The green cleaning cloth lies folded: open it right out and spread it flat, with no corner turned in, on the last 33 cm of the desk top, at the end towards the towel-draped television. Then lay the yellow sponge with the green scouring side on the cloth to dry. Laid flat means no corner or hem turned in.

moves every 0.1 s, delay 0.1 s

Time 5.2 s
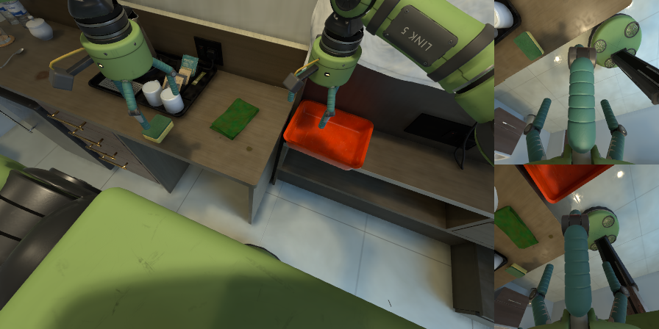C561 R536589336500600500592500460102e580546283 L448578327500600500592500460102e387523292

hold
L500500501
L499501504500500499500
L496503509501500498500
L494506515502500496500
L491509522503501494500
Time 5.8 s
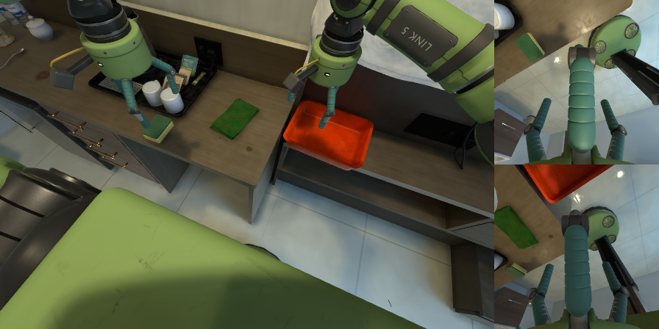C561 R536589336500600500592500460102e580546283 L447578328501600500591499460102e387524292

L489514528503502493500
L487520533503502493500
L488526536502503493500
L492533537502505493500e501552512
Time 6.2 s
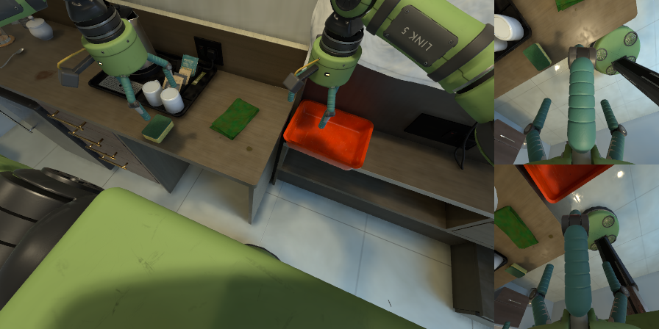C561 R536588336500600500592500460102e581546283 L443583338510599504590493458102e384536293

L497540537502508494500e508557516
L504547536501510496500e515563520
L512551535500513498500e524557526
L522552533500515500500
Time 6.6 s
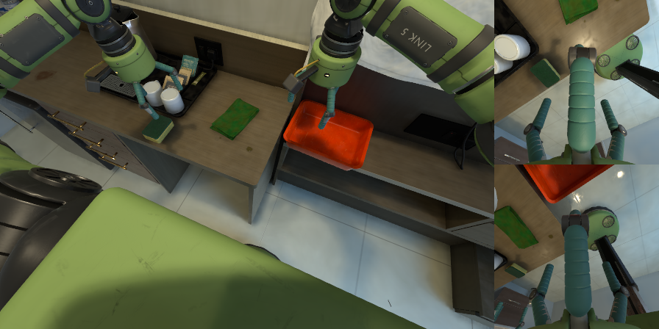C561 R536589336500600500592500460102e581546283 L442597350517598503585487450102e386555297

L532551530500518501500
L539548526501520503500
L544543522501522505500
L547536519502523507500
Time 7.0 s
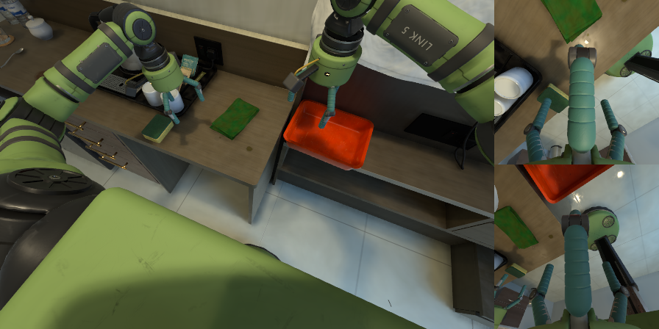C561 R536588336500600500592500460102e581545283 L453614360516599499573487433102e398572307

L547529516502522508500
L544522513503521508500
L539516511503519508500
L532510508503516507500
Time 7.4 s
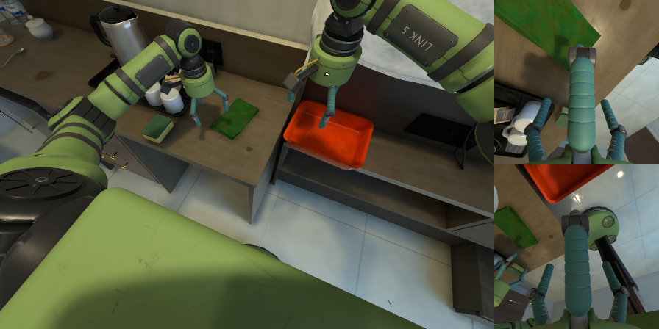C561 R536588336500600500592500460102e580545283 L466623365508600497556493418102e415581317

L525506506503512505500
L516503504502508504500
L508502502502504502500
L503501501
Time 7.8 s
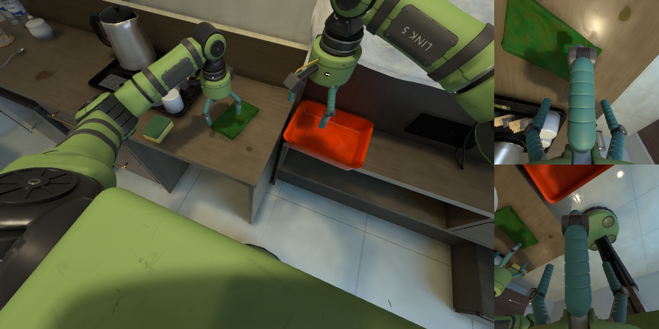C561 R536588336500600500592500460102e580545283 L476626368500600499542499409102e425582321

hold
hold
L500510498499501500472
L499520496499501501460
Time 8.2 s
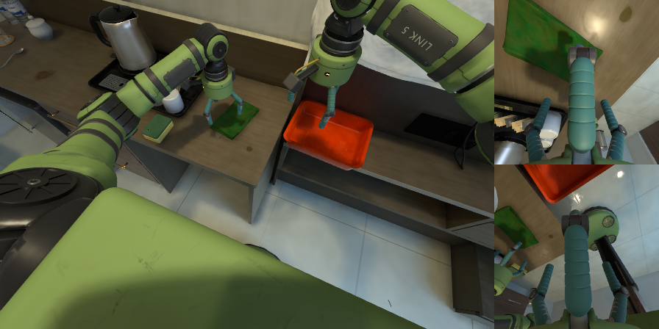C561 R536588336500600500592500460102e581546283 L477626368500600500541500409102e426582322

L499531494498502501460
L499535494499503501460
L499532495499502501473
L499526497
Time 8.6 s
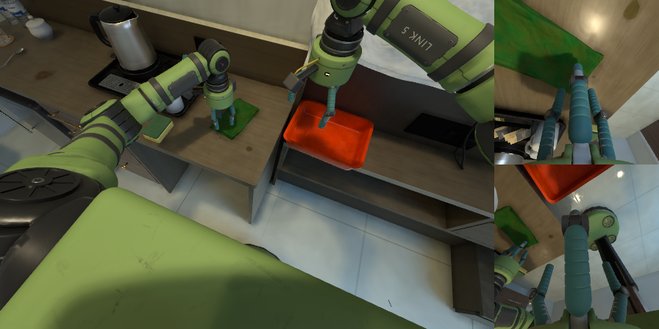C561 R536588336500600500592500460102e581546283 L476637366499600498539499408036e426585320

L500519498
L500515499
L500510500
hold
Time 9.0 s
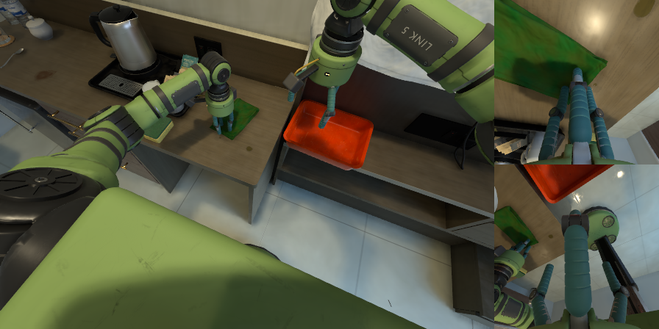C561 R536588336500600500592500460102e580546284 L476642366498600499538499408032e427588319

L500507499499501500500
hold
hold
hold
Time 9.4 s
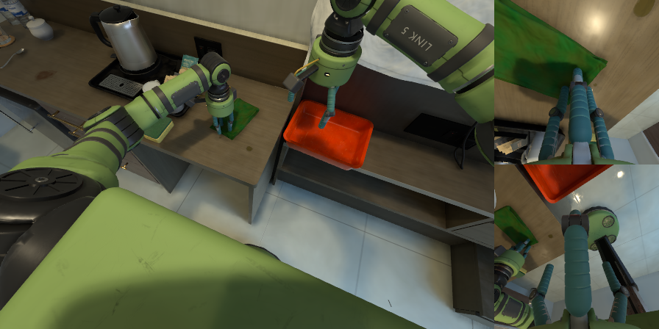C561 R536588336500600500592500460102e581546284 L476642366499600499538500407032e426588319

L494504494499498500500
L487502489499497500500
L479502481498494501500
L472502476498491501500e468496486
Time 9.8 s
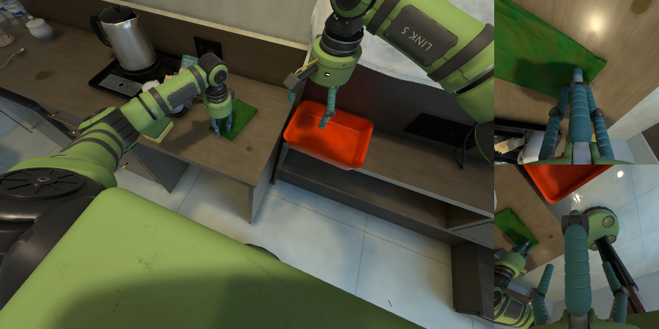C561 R536589336500600500592500460102e580546283 L474642364499600499540500408032e424588317

L469502473498490501500
L468502473499489500500
L470502474499489500500
L471502475499490500500
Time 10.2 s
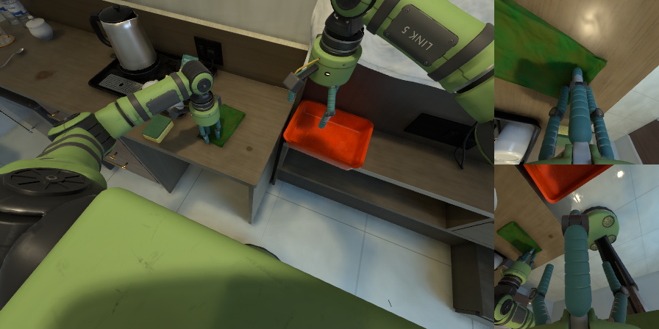C561 R536588336500600500592500460102e580545284 L465642356499600499550499413032e413586313

L475502478499491501500
L481502482499493501500
L488502489
L494502494498498500490
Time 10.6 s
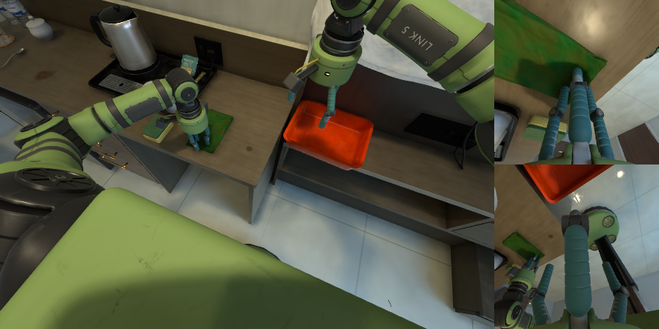C561 R536588336500600500592500460102e580545284 L457642349499600499558500419032e403583307

L497502498498498500490
L498502499499497500490
L499502499499497501490
L499502499500498501490
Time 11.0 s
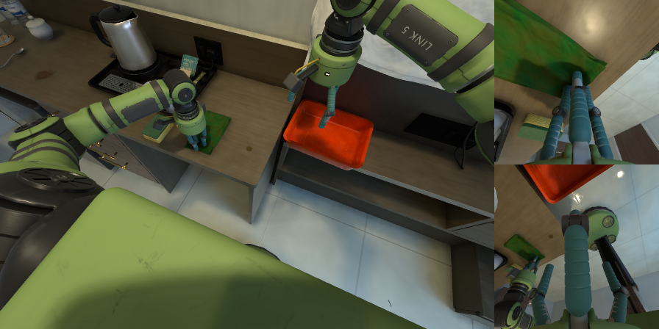C561 R536588336500600500592500460102e580545283 L456642348499600498560499420019e402582306

L499502499499499500494
L500500500499500500494
L500494501499500500494
L501486503
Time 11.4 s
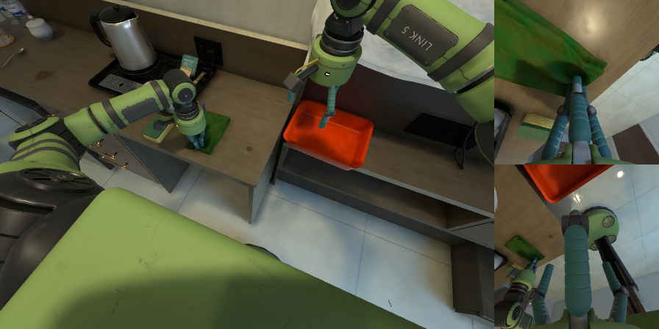C561 R536588336500600500592500460102e580545283 L456642348499600498561499421007e402582306

L502476506
L503471507
L502477505
hold
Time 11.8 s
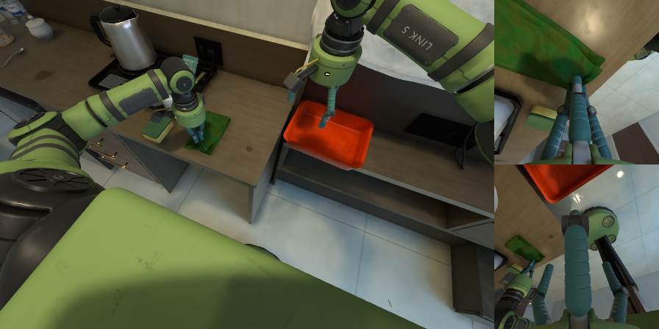C561 R536588336500600500592500460102e581545283 L457634350499600497561499421007e403581308

L500496501
hold
hold
hold
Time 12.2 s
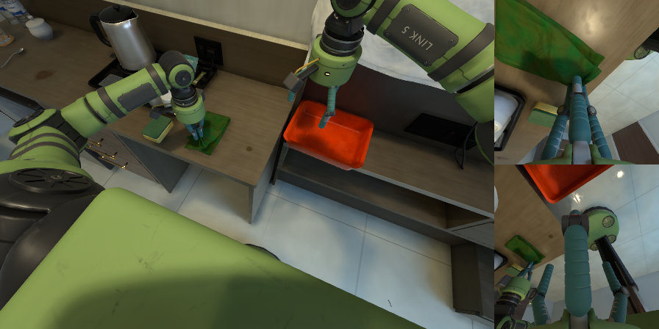C561 R536588336500600500592500460102e581545283 L457633350499600497561498421007e403580308

L503491506501500500500
L507481515
L512469526502500499500
L516462535e525490525
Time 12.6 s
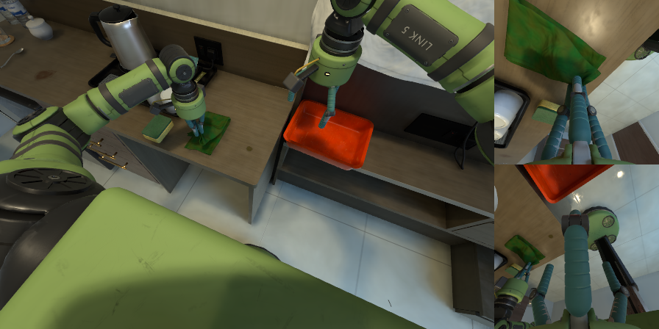C561 R536588336500600500592500460102e581545283 L458630352499600498561499421007e404580310

L519461544e532483531
L523465551501500500500e538477534
L525474557502500500500e545477534
L527483561504500500500
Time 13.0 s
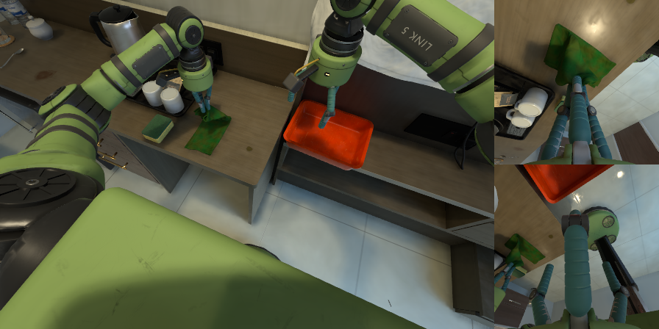C561 R536588336500600500592500460102e581546283 L465617368500600499561499421007e415575319

L527496563506500499500
L528507563509500498500
L526520560513500498500
L525530557517500497500
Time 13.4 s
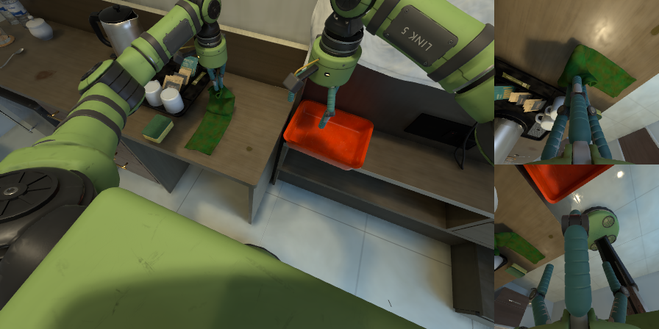C561 R536589336500600500592500460102e580546283 L475615389502600505561503421007e433570329

L521539548519500497500
L517543539519500496500
L512544528517500497500
L508542520513500497500
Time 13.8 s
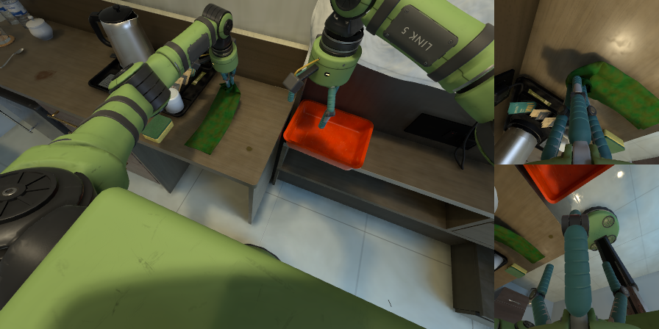C561 R536588336500600500592500460102e580546283 L481625404505597522562515423007e445571330

L505536513509500498500
L503529509506500498500
L502519504504500499500
L501509502502500500525
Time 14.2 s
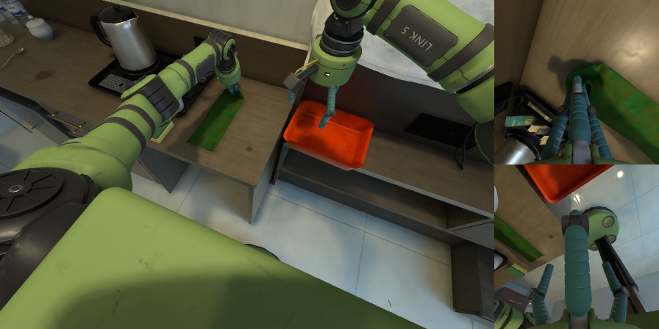C561 R536588336500600500592500460102e580546283 L484639410508594534562522425007e448577328

L500503500501500500500
hold
hold
L500502500500500500500
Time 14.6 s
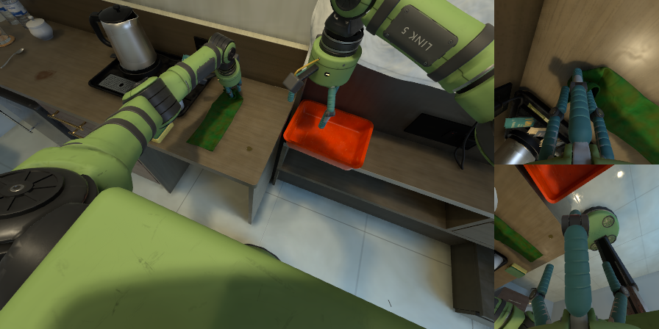C561 R536588336500600500592500460102e580546283 L484640410508593535562523425031e448578328

L502501505503500499500
L505501511507500498500
L507500515511500497500
L508500518513500497500
